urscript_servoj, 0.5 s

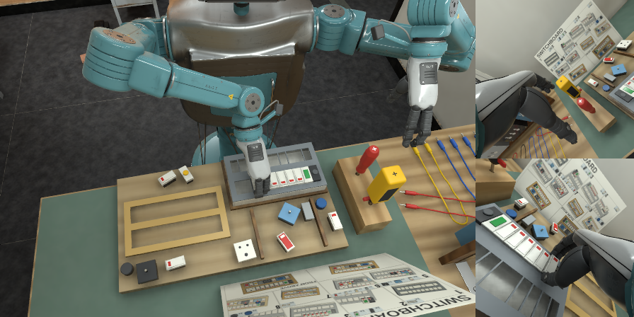R joints 138 8 -116 120 72 -65 111, 452 11 85, 0 0 -100, 99 12 0, 39, tips 15 19 124, 21 73 125, 5 74 125. L joints 104 65 -40 123 87 -112 51, 431 309 279, 0 0 -100, -100 0 0, 96, tips 15 12 123, 21 -106 124, 4 -106 125. Torso joints 209. Camera 842 -78 854, -51 5 -86, 9 100 0
servoj([2.4005, 0.1428, -2.0316, 2.1025, 1.2569, -1.1303, 1.9426]) # right
rq_move(150) # right
set_thumb([0.015, 0.019, 0.124]) # right
set_index([0.021, 0.073, 0.125]) # right
set_middle([0.005, 0.074, 0.125]) # right
servoj([1.8108, 1.1429, -0.6988, 2.1504, 1.5169, -1.9464, 0.8882]) # left
rq_move(0) # left
set_thumb([0.015, 0.012, 0.123]) # left
set_index([0.021, -0.106, 0.124]) # left
set_middle([0.004, -0.106, 0.125]) # left
set_torso([0.209])

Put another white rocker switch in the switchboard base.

servoj([2.3994, 0.1417, -2.0325, 2.1025, 1.2560, -1.1303, 1.9441]) # right
rq_move(134) # right
set_thumb([0.015, 0.015, 0.124]) # right
set_index([0.021, 0.076, 0.125]) # right
set_middle([0.004, 0.077, 0.125]) # right
